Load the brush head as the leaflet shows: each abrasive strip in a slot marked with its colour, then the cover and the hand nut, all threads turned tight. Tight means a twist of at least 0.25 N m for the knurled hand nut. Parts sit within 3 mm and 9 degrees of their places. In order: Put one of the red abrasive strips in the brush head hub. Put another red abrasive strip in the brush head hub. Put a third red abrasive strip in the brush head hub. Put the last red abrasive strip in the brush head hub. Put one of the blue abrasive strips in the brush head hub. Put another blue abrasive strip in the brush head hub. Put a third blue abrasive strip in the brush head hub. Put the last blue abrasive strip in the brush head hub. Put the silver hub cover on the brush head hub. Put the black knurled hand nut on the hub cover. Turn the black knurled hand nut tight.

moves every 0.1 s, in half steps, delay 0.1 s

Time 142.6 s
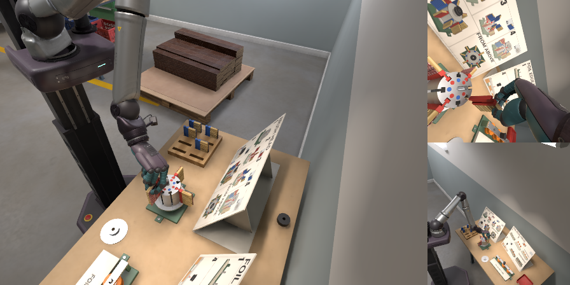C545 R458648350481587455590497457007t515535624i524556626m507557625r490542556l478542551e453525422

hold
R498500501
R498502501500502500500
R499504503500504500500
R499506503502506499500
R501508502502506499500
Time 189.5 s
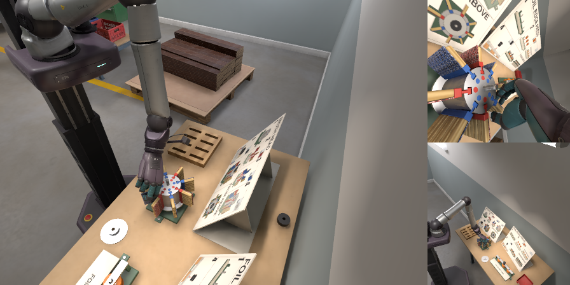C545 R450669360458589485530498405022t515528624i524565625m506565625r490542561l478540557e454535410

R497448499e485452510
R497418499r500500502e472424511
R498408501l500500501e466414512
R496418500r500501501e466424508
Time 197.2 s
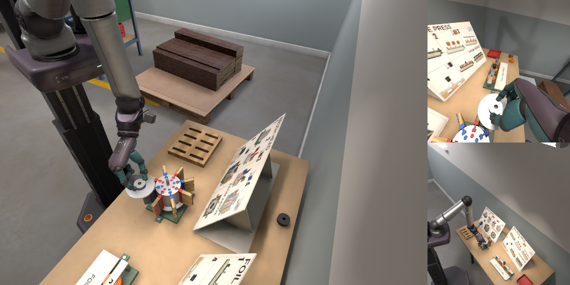C545 R450647356536590476445500417016t516525624i516567625m506545563r490542556l478542551e434515390

R584506559
R560516542
R532526524
R514528511501500497500
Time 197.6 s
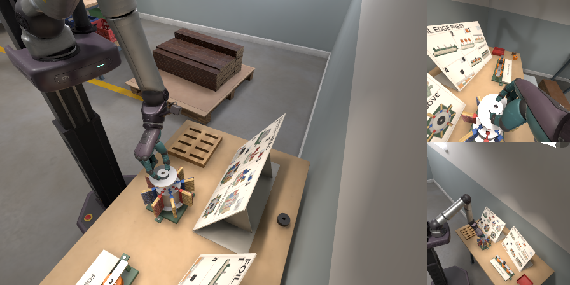C545 R464649366536590476444500417016t516525624i516567625m506545563r490542556l478542551e441519398

R502522504
hold
hold
R497498499
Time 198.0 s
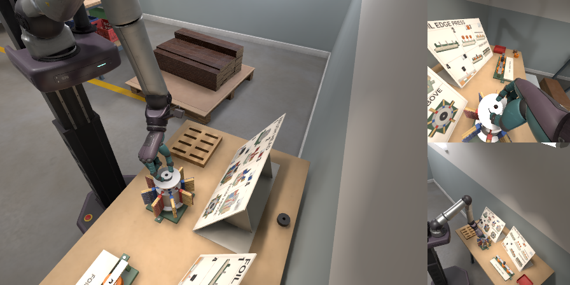C545 R465652366537590476444500417016t516525624i516567625m506545563r490542556l478542551e443521398

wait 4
R496502502501500502500
R496508502
R496512502
R496514500501500502500
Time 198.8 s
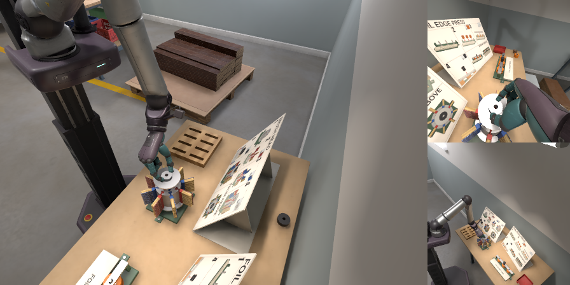C545 R465653366536590476444500417016t516525624i516567625m506545563r490542556l478542551e443522398

R496514500
R496514500
R497512499
R497512499
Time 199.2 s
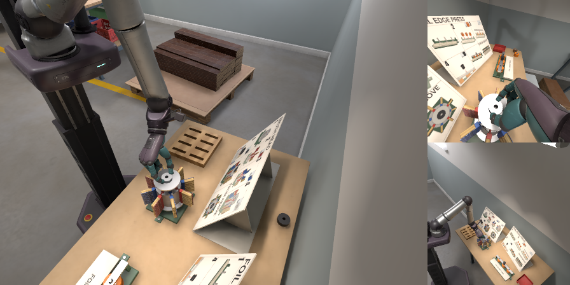C545 R465655366535591476444500417016t516525624i516567625m506545563r490542556l478542551e444524398

R497512499
R496514502
R498514501
R497512499
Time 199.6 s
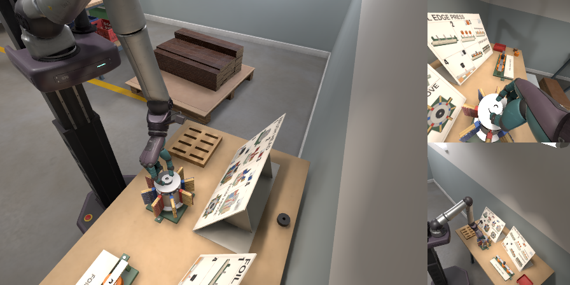C545 R465658366535591477444500417016t516525624i516567625m506545563r490542556l478542551e445526397

R497512499
R496512500
R496514500
R497514499
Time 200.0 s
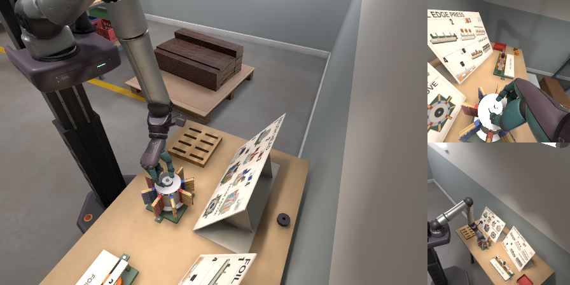C545 R465661366535591476444500417016t516525624i516567625m506545563r490542556l478542551e446529397

R497512499
hold
hold
R497498499
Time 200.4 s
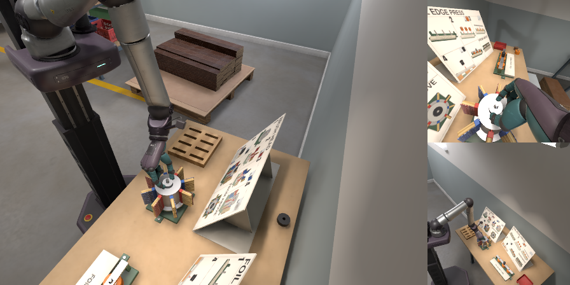C545 R465662366535591476444500417016t516525624i516567625m506545563r490542556l478542551e447530397

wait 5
R498498501t502514497i501487497
Rt500503499i500497499
Rt500498500i500501500
Rt500496500i500503500
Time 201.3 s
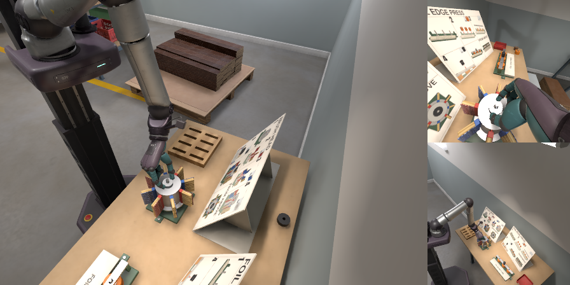C545 R465662366535591476444500417017t516524624i516568625m506545563r490542556l478542551e447530397

Rt500493500i500506500m500500501r500500501l500499501
Rt500491500i500510500m500499505r500500503l501498503
R496498500t499494500i499508500m500500506r500499503l501498506
Ri499504500m500500506r500498507l500499503
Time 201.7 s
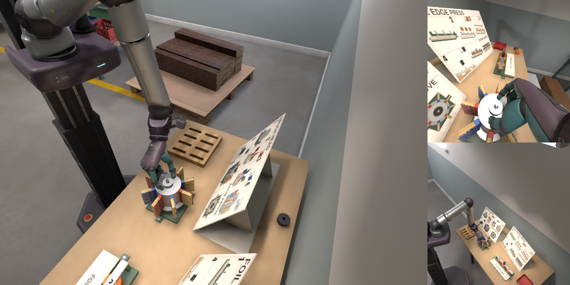C545 R465662366535591476444500417030t516516624i516578625m506544567r490542559l479540554e447530397

Rm500500506
R497490499m500499505r500500504l500500502
R497476499r500500502
R500450500r500500502
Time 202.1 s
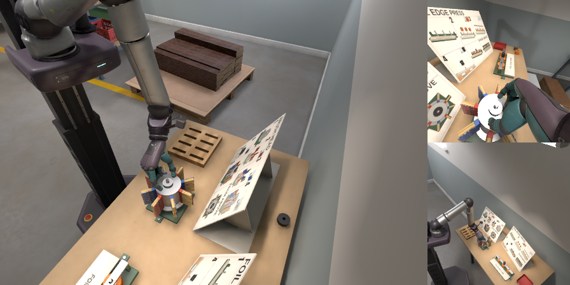C545 R465661366535591476444500417031t515515624i515578625m506543573r490540564l478540557e446529397

R504418498502498499500m500500501l500500502
R516396492504496498500
R532384484506492499500
R549384476508488498500l501499501
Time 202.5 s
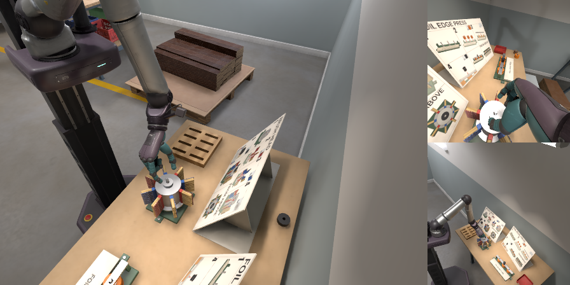C545 R468646365536591479446502416031t515515624i515578625m506543574r490540566l478540559e439515398

R561386470511486499500
R568390467513486498500
R572392465513484498500
R575396463513484498500
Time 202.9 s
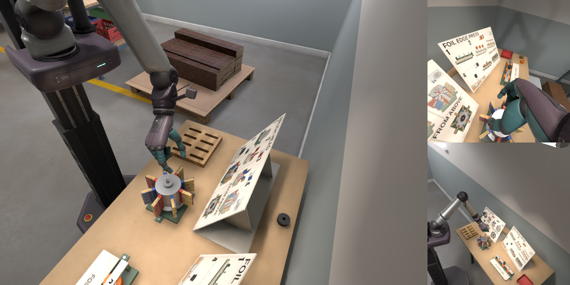C545 R479628361538592487452507412031t515515624i515578625m506543574r490540566l479539559e428503398

R581402460514482497500
R589410459515482499500
R595420453517482498500
R603430452517480498500
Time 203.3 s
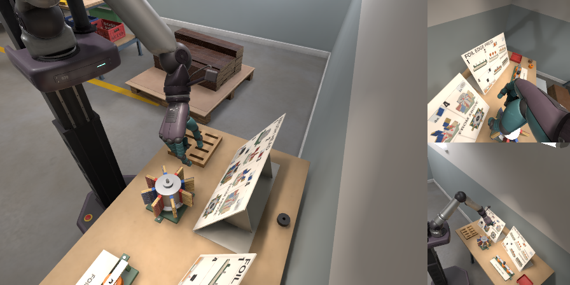C545 R492614356539592497460514409031t515515624i515578625m506543574r490540566l479539559e422499396

R609444449518480500500
R612458447518480500500
R616470446518480500500
R616480446517480498500
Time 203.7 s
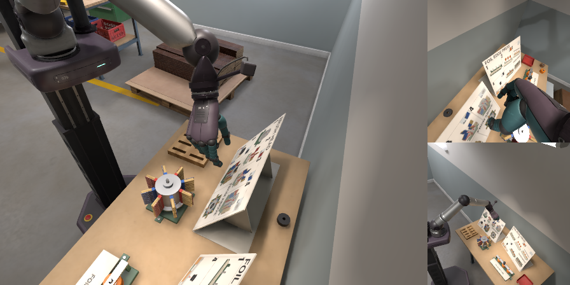C545 R513605347538592513471524407031t515515624i515578625m506543574r490540566l479539559e423509385

R616488446517480498500
R600494453515484499500
R575498463511488499500
R547500477506492499500
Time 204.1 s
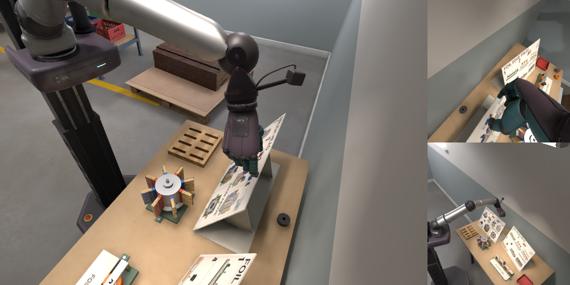C545 R529604340535590524480532408031t515515624i515578625m506543574r490540566l479539559e430523380

R521498488
hold
hold
hold
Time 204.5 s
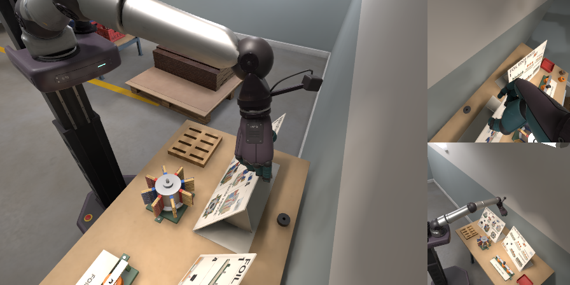C545 R533604338535590526482534408031t515515624i515578625m506543574r490540566l479539559e435531380

hold
Rt500499500i500502500
Rt500494501i501508501m499501511
Rt500484501i504515501m499510532
Rt500477499i505522499m499538547
Rt500480498i506519498m500560538
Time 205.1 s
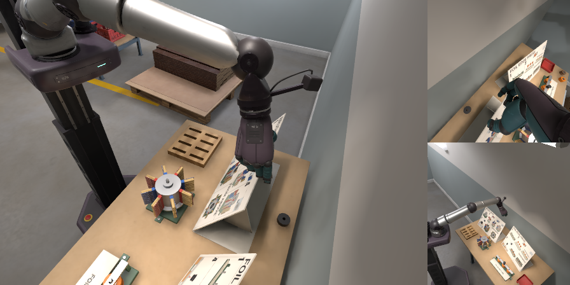C545 R534604338535590526482534408041t515509625i516586626m505544587r490540566l479539559e435531380

Rt500487498i503512498m501553519
Ri504505499m501528503
Rm501510500
hold
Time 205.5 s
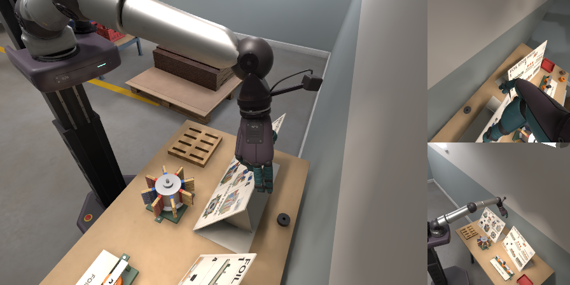C545 R534604338535590526482534408096t515488623i523606624m506603625r490540566l479539559e435531380

hold
R486502513493496504500t500514501i500487501m500490499
R476506528483490506500t500516501i500485501m500488499
R455512553468482511500t500515501i500487501m500489500
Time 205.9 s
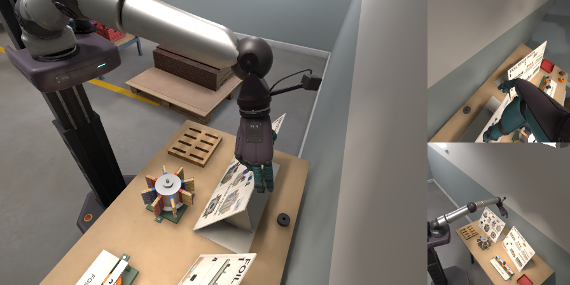C545 R532604339533591524483531406083t515499624i524594626m506598625r490540566l479539559e434529381

R436518574454472516500t500510500i500490500m500487500e482402554
R419522589445466516500i500495500m500494500
R409524591442460513500t500504500m500495500
R404524585441456511500t500502500i500501500
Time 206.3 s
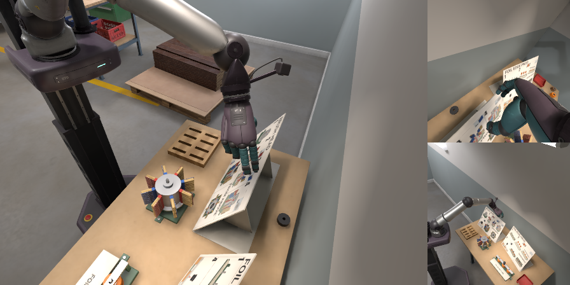C545 R523607350525597505496506400064t515508624i524586626m506588625r490540566l479539559e432516387

R401526580442454508500t500507500i500498500m500496500r500500499l500500499
R401524571444450505500t500502500i500499500m500499500r500501500l500500501
R400522564448448503500t500507500i500495500m500496500r500500499l500500499
R399518554452444501500t500497500i500499500m500499500r500500501l500500501
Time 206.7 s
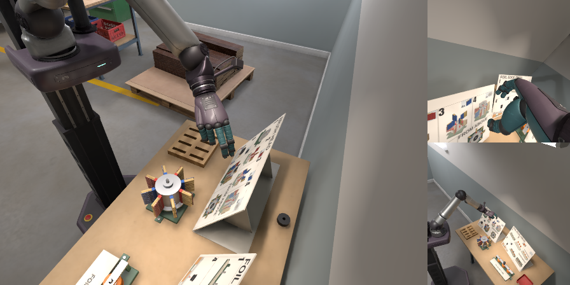C545 R507611361523595478523473406058t515512624i524585626m506586625r490540566l479539559e431503403

R399516545453440500500e490490503
R402512532458436501500
R405508520463432502500
R411502510470430506500
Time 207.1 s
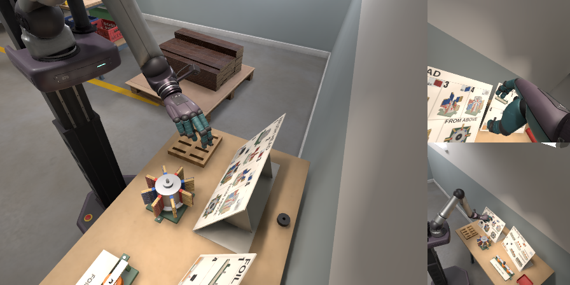C545 R491614367532587463552451430060t515510624i524584626m506584625r490540566l479539560e429500406

R417498503473430509500
R431494505478428511500
R445494511481428511500
R463494520485426514500
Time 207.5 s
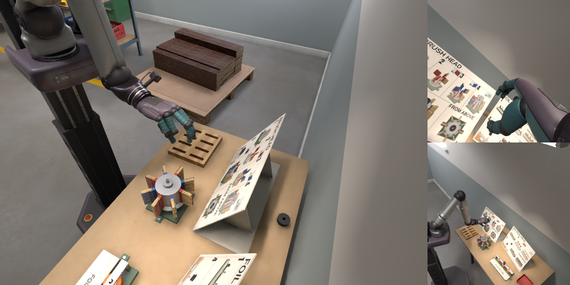C545 R478613368543584466578446468060t515510624i524584626m506584625r490540566l479539560e421498397

R475494526485426514500
R486492531485426514500
R494492534485426514500
R501492539483426515500
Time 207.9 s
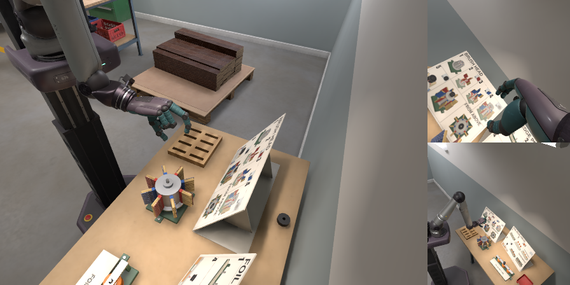C545 R475613373548585477587451503060t515510624i524584626m506584625r490540566l479539560e416496394

R507492541483426515500
R511492546480426514500
R517492548479426512500
R521492552478426511500
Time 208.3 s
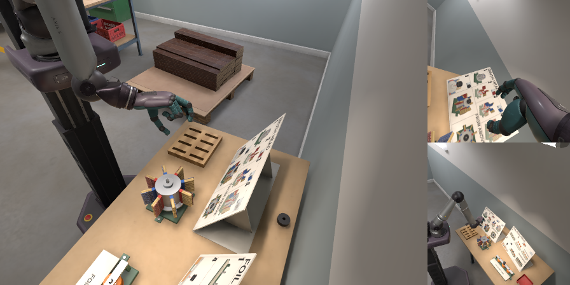C545 R477612381548587489581461543060t515510624i524584626m506584625r490540566l479539560e413494395

R523492556478428511500
R525492561479428508500
R528492562478428506500
R530492566477428502500
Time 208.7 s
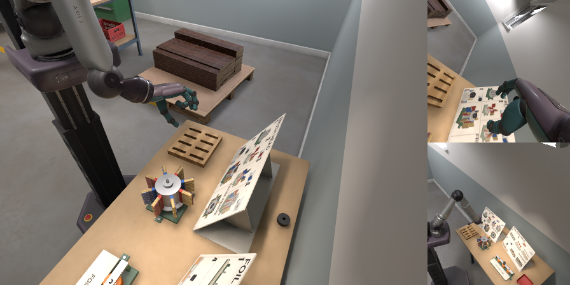C545 R481611391546589497558472577060t515510624i524584626m506584625r490540566l479539560e415493398

R533492566476428501500
R533492568475428499500
R534492570474428497500
R537494571475430494500
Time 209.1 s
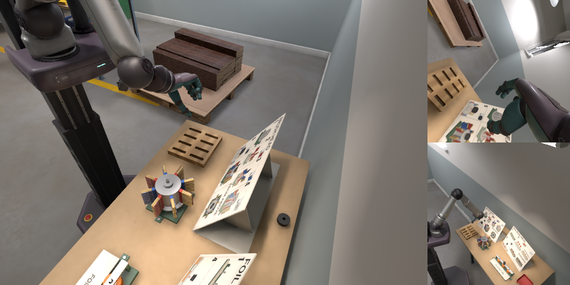C545 R486610402546589504521485597060t515510624i524584626m506584625r490540566l479539560e421494403

R536494569479432493500
R530494557483444493500
R521494543488460493500
R510496524493476495500
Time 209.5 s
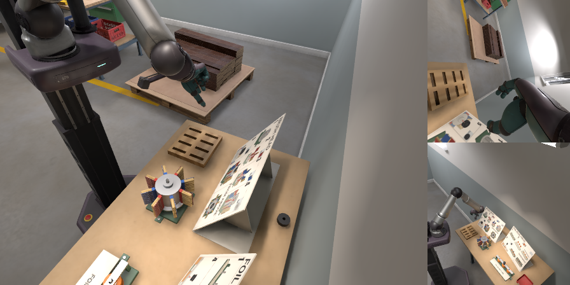C545 R493609414547588510482498598060t515510624i524584626m506584625r490540566l479539560e427496410

hold
hold
R498498501500500500500
hold
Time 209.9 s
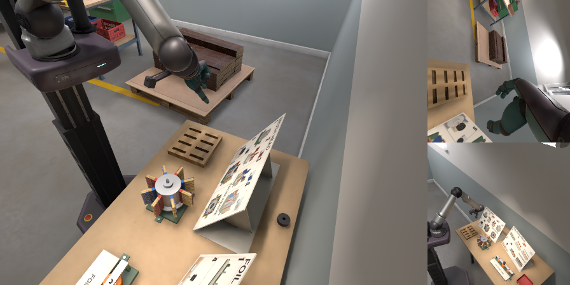C545 R494609415547587511477500597060t515510624i524584626m506584625r490540566l479539560e427496411

hold
B502500500
B509499500
B519498500
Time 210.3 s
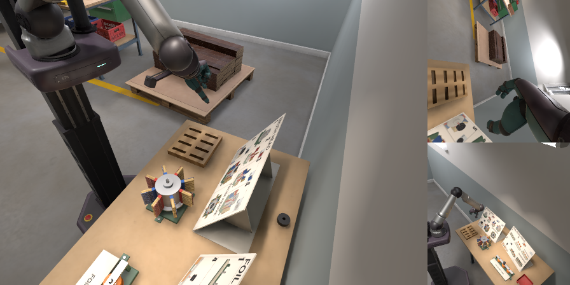C545 R494608415547587511478500597060t515510624i524584626m506584625r490540566l479539560e428496410

B529497500
B538496500
B546496500
B553495500
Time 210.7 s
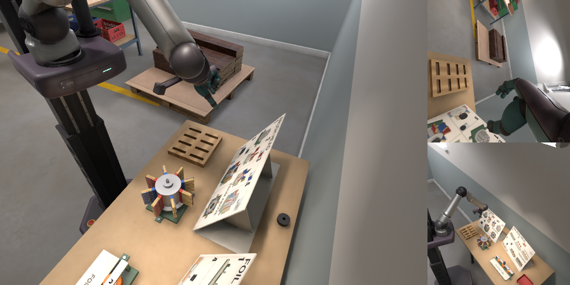C545 R503608406547587511478500598060t515510624i524584626m506584625r490540566l479539560e435496402

B557495500
B560494500
B562494500
R496498500 B563494501
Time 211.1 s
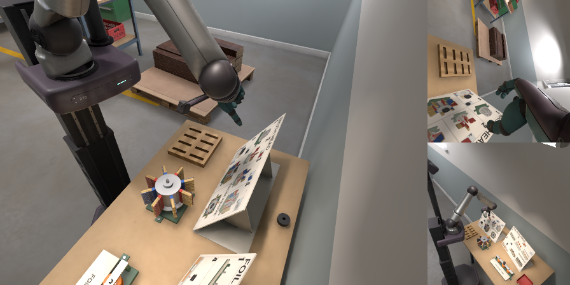C545 R520609387547588511478500598060t515510624i524584626m506584625r490540566l479539560e451496385

B561494501
B557494500
B552495500
B546496500
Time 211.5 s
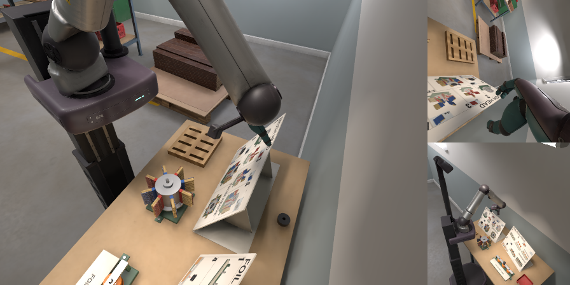C545 R539609366547588511478499597060t515510624i524584626m506584625r490540566l479539560e472496362

B538497500
B529497500
B519498500
B509499500
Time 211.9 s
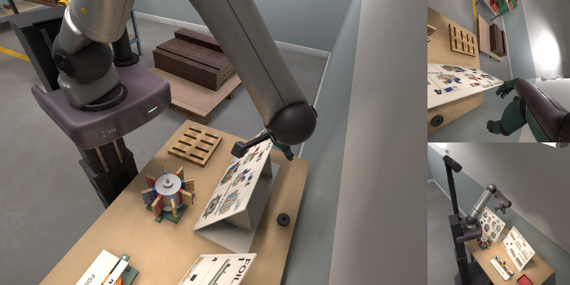C545 R548609357547588511478499597060t515510624i524584626m506584625r490540566l479539560e480496353

hold
hold
hold
hold
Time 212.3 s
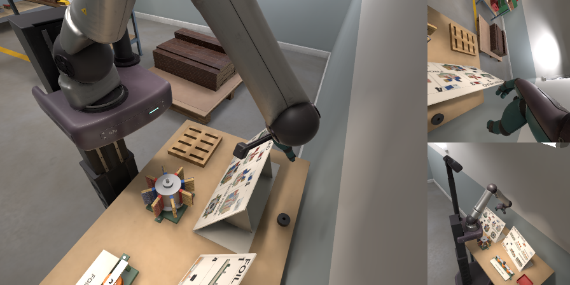C545 R548608357547587511478500597060t515510624i524584626m506584625r490540566l479539560e482496352

hold
hold
hold
R510502493
R526510485
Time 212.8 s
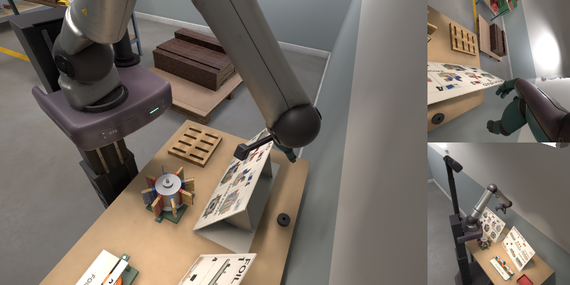C545 R548609356547587511478499597060t515510624i524584626m506584625r490540566l479539560e482496352

R549526474
R563544469
R563564469
R552582475499502498500
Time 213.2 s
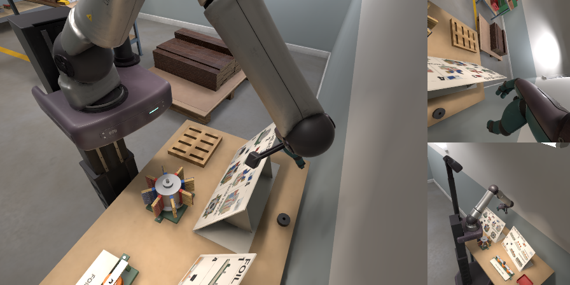C545 R555612353547588511478499597060t515510624i524584626m506584625r490540566l479539560e487502349

R533596482
R519604489
R510606493
R506608495
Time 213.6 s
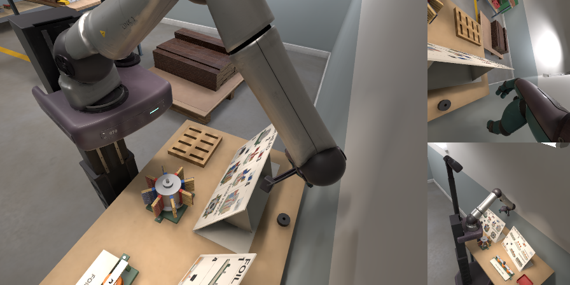C545 R563629350547588511478500598060t515510624i524584626m506584625r490540566l479539560e498518344

R505606496
R503604496e528584475
R499598498e523578478
R496592502e519576480
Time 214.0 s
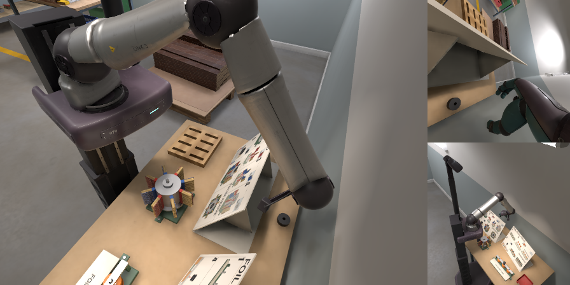C545 R564645349547587511478500598060t515510624i524584626m506584625r490540566l479539560e502528341

R493588504
R491588504
R490586503
R490584503
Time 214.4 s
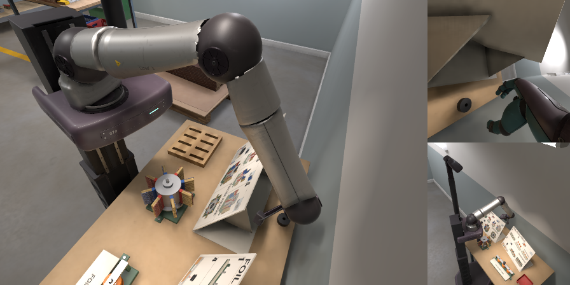C545 R564661349547587511478500598060t515510624i524584626m506584625r490540566l479539560e505540339

R492574502
R492560502
R494536501
hold
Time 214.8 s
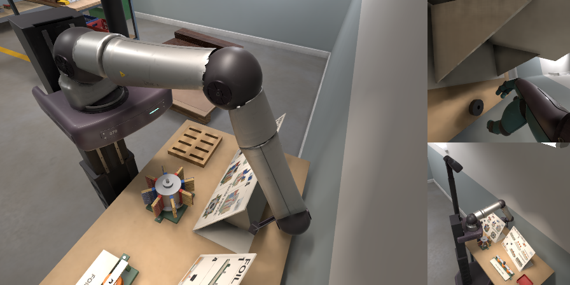C545 R563674350547587511478500598060t515510624i524584626m506584625r490540566l479539560e507551337

R496504500
hold
hold
R500510500
R502522499
